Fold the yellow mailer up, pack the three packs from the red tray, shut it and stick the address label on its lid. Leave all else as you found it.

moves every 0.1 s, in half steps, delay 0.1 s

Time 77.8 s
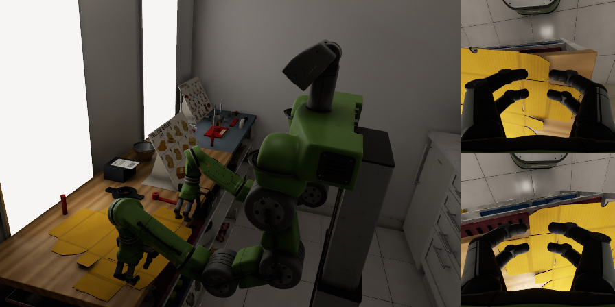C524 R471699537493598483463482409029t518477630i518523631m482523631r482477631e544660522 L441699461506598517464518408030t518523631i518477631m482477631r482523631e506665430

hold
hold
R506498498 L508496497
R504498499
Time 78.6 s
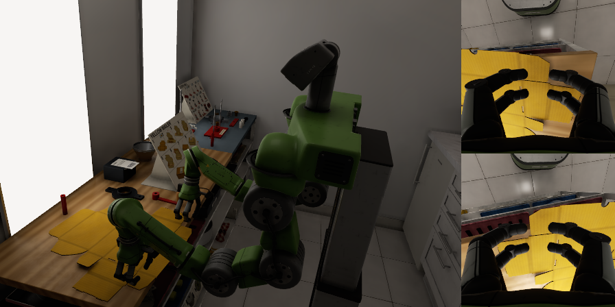C524 R471699537494598483463482409029t518477630i518523631m482523631r482477631e545660522 L441699461506598516464518408030t518523631i518477631m482477631r482523631e507664430

R498570494e506498498 L498570494e509526497
R500568494 L499568496
R501538496 L501538502
R500516494 L504514505
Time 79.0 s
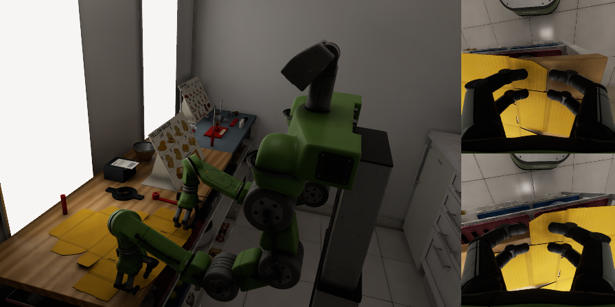C524 R471709537495598483463482409029t518477630i518523631m482523631r482477631e546660522 L441709460507598516464518408030t518523631i518477631m482477631r482523631e508668429

R499504492 L505504507
R499500492 L505498507
R499500492 L505498509
R499498492 L505496507
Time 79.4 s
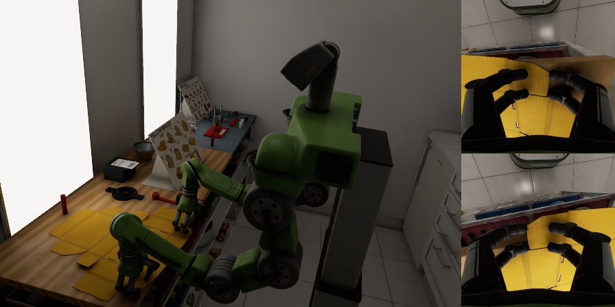C524 R470712535494598484463482409030t518477631i518523631m482523631r482477631e546661521 L441711462506598516464517408031t518524631i518477631m482477631r482523631e509669429

R499494492 L505494507
R499486492 L505486507t500497499
R499478492t500503499r500503499 L505478509t500496498r500497499
R498476490t500505499 L507476508r500496499
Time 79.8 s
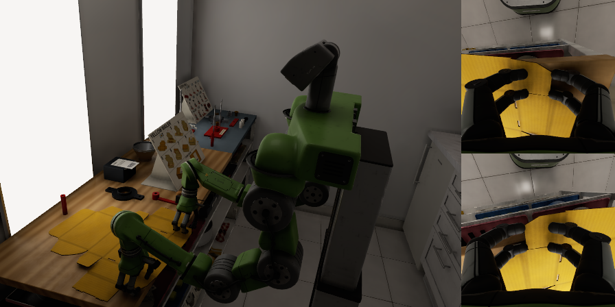C524 R470710535494598484463483409033t518474632i518523631m482523631r482474632e546660521 L441710462506599516464517408033t518526632i518477631m482477631r482526631e508668429

R500480494t500506498r500505498 L506482504t500494498
R505492507 L501494491t500494498r500495499
R509504520t500507498r500506498 L494506479t500493498
R509518518t500505498r500502499 L493518481t500495498
